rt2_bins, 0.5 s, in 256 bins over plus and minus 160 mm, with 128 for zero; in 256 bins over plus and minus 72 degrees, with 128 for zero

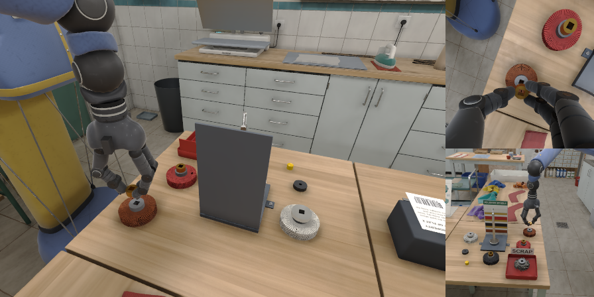R 657 -385 95, -1 -1 -100, 97 24 -1, 16, tips 0 -19 176, 15 19 178, -15 19 178. Camera 952 -726 460, -18 82 -54, 97 22 1

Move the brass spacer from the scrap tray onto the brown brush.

0 127 132 103 128 128 124 253 128 128 128 128 128 128 128 128 128
